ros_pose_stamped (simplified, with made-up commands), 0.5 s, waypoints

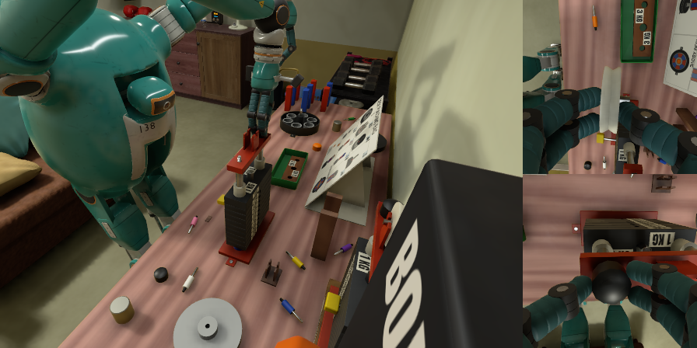R 463 0 316, 1 -12 -99, 6 -99 12, 26, tips 0 -22 146, 12 21 146, -12 22 147. L 413 214 414, -4 0 -100, 100 -1 -4, 9, tips 0 13 145, 12 -13 146, -12 -13 146. Base. Camera 675 -569 623, -28 75 -60, 93 37 4
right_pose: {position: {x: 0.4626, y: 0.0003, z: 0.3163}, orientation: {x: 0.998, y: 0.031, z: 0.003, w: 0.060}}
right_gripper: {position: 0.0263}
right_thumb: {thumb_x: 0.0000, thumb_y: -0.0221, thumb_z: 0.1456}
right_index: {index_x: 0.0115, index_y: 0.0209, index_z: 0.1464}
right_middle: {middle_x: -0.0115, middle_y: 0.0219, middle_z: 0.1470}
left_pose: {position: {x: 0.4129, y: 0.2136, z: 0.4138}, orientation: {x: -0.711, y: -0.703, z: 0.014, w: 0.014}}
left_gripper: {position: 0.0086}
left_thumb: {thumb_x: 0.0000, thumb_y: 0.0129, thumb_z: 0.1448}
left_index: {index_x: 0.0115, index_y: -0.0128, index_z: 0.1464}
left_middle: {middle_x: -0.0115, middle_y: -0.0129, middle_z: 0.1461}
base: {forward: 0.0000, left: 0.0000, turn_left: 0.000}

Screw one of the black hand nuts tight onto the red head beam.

right_pose: {position: {x: 0.4612, y: 0.0002, z: 0.3343}, orientation: {x: 0.840, y: 0.540, z: -0.017, w: 0.051}}
right_gripper: {position: 0.0320}
right_thumb: {thumb_x: 0.0000, thumb_y: -0.0243, thumb_z: 0.1455}
right_index: {index_x: 0.0115, index_y: 0.0240, index_z: 0.1464}
right_middle: {middle_x: -0.0115, middle_y: 0.0239, middle_z: 0.1470}
left_pose: {position: {x: 0.4130, y: 0.2133, z: 0.4139}, orientation: {x: -0.711, y: -0.703, z: 0.014, w: 0.014}}
left_gripper: {position: 0.0000}
left_thumb: {thumb_x: 0.0000, thumb_y: -0.0017, thumb_z: 0.1384}
left_index: {index_x: 0.0115, index_y: -0.0008, index_z: 0.1415}
left_middle: {middle_x: -0.0115, middle_y: -0.0019, middle_z: 0.1420}
base: {forward: -0.0001, left: 0.0001, turn_left: 0.000}
